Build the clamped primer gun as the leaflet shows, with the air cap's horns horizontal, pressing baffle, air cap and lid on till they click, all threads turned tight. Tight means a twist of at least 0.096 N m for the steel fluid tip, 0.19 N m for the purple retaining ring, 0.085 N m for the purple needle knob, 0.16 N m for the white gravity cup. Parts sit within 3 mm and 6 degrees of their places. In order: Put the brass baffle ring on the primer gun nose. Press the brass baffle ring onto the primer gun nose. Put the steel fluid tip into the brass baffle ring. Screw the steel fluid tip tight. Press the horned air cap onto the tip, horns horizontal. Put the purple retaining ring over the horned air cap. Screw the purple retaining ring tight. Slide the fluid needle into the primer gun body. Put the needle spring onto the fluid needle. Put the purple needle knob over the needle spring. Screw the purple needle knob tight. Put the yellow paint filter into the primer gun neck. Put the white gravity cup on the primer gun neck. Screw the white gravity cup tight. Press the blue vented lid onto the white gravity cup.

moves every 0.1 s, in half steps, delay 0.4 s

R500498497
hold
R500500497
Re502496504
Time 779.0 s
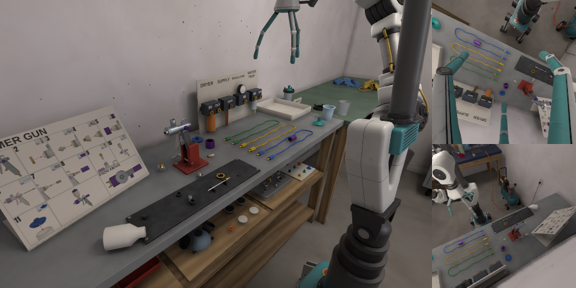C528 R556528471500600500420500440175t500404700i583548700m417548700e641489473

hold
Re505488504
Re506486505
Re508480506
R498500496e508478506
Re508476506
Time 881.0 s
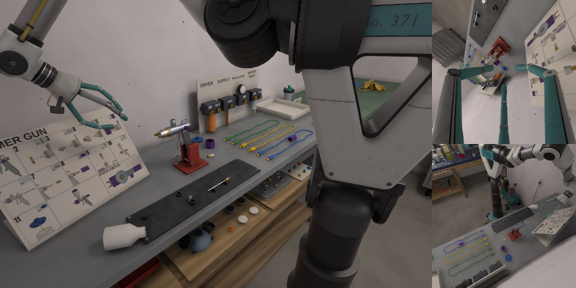C528 R418566424552571549421517559056t500466699i530517700m471517699e449451404

B477518429
B476519426
B476518426
B477517429
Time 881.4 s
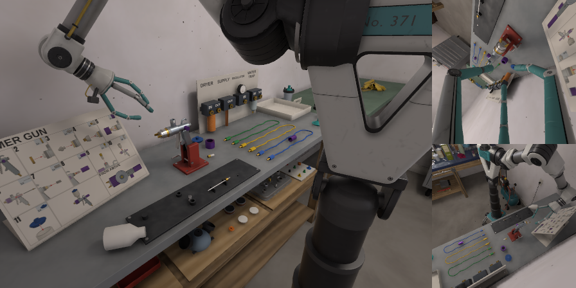C528 R441566448558571540431517570056t500466699i530517700m471517699e469450424

B480515435
B483513445
B486510458
B490507472
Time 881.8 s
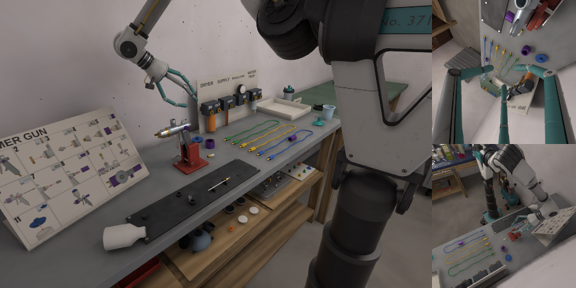C528 R481565476565571526448517584056t500466699i530517700m471517699e502450447

B496503486
hold
hold
hold
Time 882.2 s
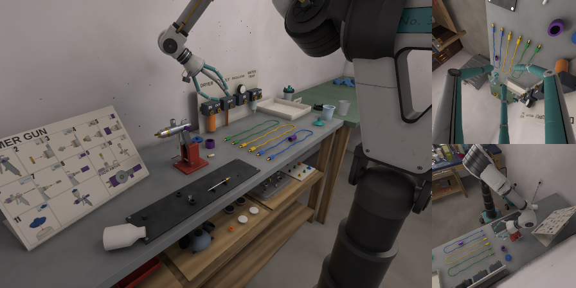C528 R507566489568571518459517590056t500466699i530517700m471517699e524451457

hold
hold
hold
hold
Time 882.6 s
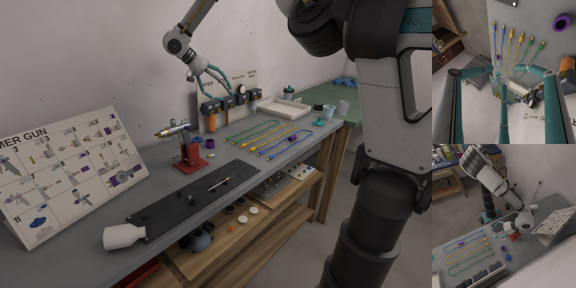C528 R507566489569571517460517590056t500466699i530517700m471517699e524451457

hold
hold
R493520502500504513500
R484544505501508526500
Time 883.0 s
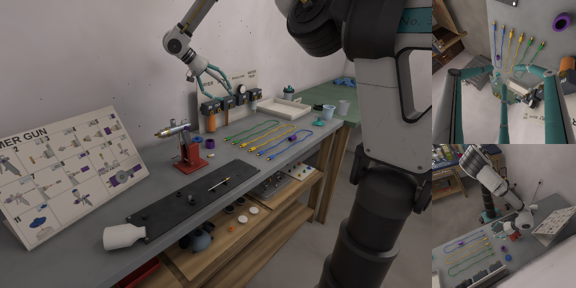C528 R507566489568571517460517590056t500466699i530517700m471517699e525451457

R474574511501516541500
R468596516502520554500
R460614520500526563500
R456624522498528569500
R456626522497528568500e545554537
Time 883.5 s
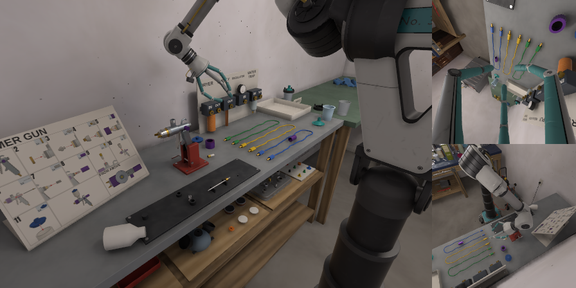C528 R506570490563576516461514591056t500466699i530517700m471517699e527452458

R458622519495528566500
R462610517494526558500
R469596514493522550500
R478580509495516536500
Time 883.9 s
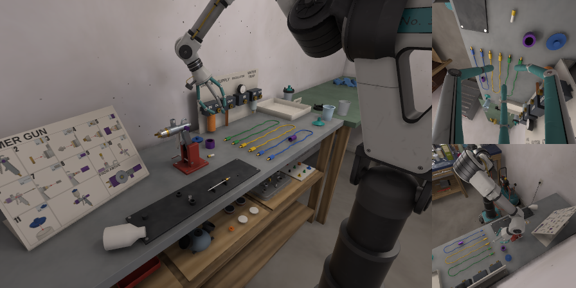C528 R497590493537593508472503596056t500466699i530517700m471517699e533457463

R485564504498510523500
R493540500
hold
hold
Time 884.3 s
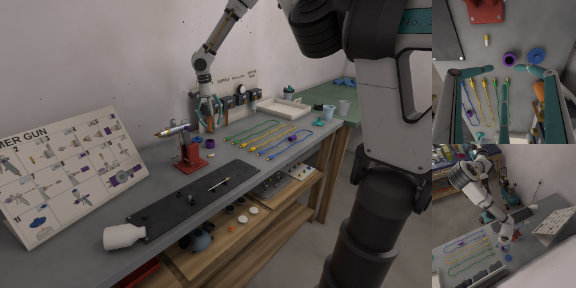C528 R489608495507600501485500599056t500466699i530517700m471517699e539465467

R501500496
hold
hold
hold
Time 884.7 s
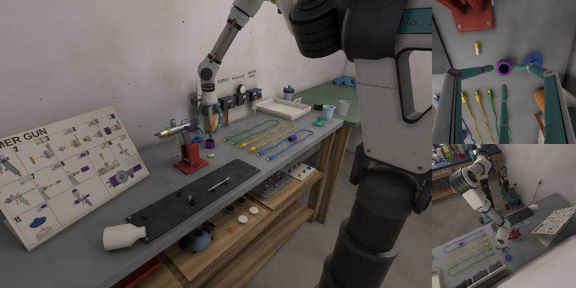C528 R487615496500600500488500599056t500466699i530517700m471517699e538468468

hold
R499498494
hold
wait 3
R500504497
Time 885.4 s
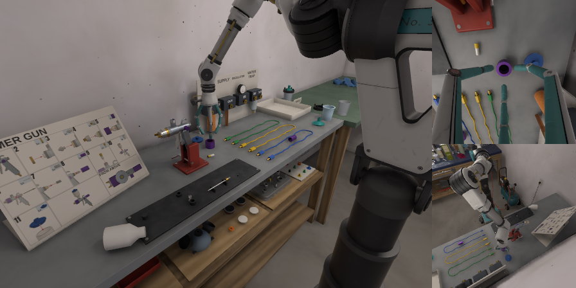C528 R488616496500600500488500599056t500466699i530517700m471517699e537468468

R500512497
R500522497
R501530496
R501532496
R501532496
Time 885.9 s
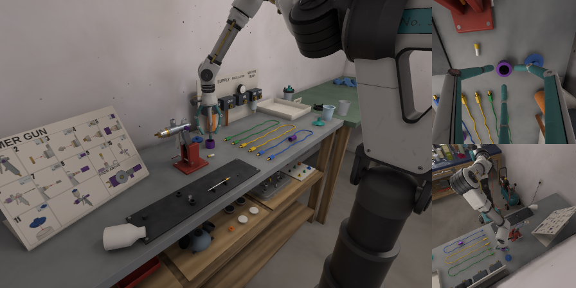C528 R487616495500600500488500599056t500466699i530517700m471517699e537468468

R501528498
R500526497
R500522497
R502516497
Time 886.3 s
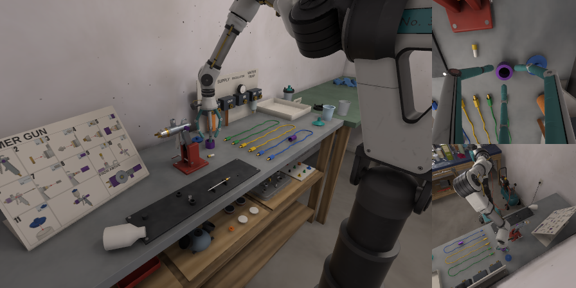C528 R487622495500600500488500599056t500466699i530517700m471517699e534471469

R500510497
hold
hold
hold
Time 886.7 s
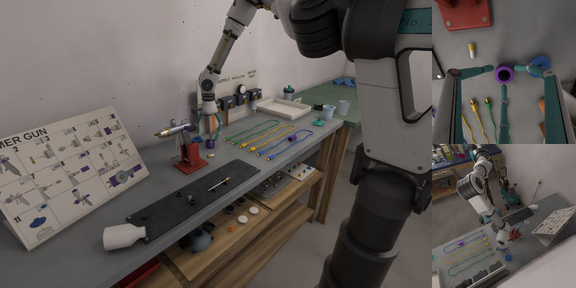C528 R487626495500600500488500599056t500466699i530517700m471517699e531474469

hold
Rt500505500i495497500m504497500
Rt500511500i490494500m509495500
Rt500512500i490494500m510494500
Rt500504499i494497499m505497499
Rt500509497i488493496m513492496
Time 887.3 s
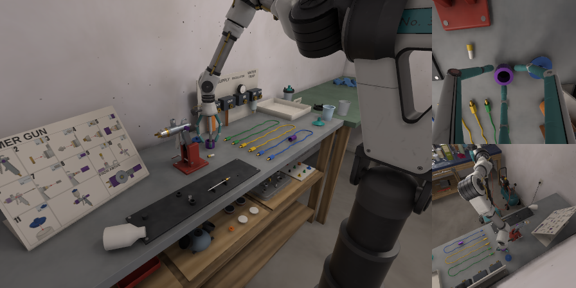C528 R487627496500600500488500599055t500466699i530517700m471517699e530475469

Rt500515495i479488492m521487492
Rt500517495i479488492m522487492
hold
hold
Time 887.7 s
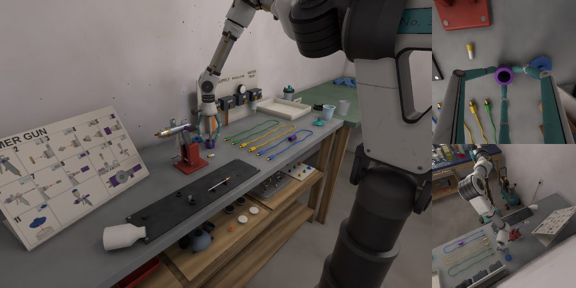C528 R487627496500600500488500599041t500473699i523514700m476514700e530475469

R501472496
R504444495500500497500t500515496i480488493
R510410497501500488500
R514386498501500476500e527458490
